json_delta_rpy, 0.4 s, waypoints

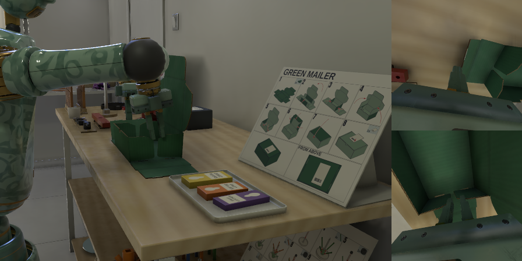R 497 -115 77, 16 0 -99, 99 0 16, 17. L 500 251 69, -1 -13 -99, -2 -99 13, 0. Base. Camera 150 -1299 332, 36 91 -19, 93 -37 0

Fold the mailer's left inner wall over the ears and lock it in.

{"right": {"position": {"x": -1.2, "y": -1.5, "z": -12.0}, "rotation": {"roll": -0.1, "pitch": 1.2, "yaw": 0.0}, "grip": 0.18}, "left": {"position": {"x": 0.6, "y": -2.1, "z": -6.5}, "rotation": {"roll": -15.5, "pitch": 0.7, "yaw": -0.5}}, "base": {"forward": 0.0, "left": 0.1, "turn_left": 0.0}}
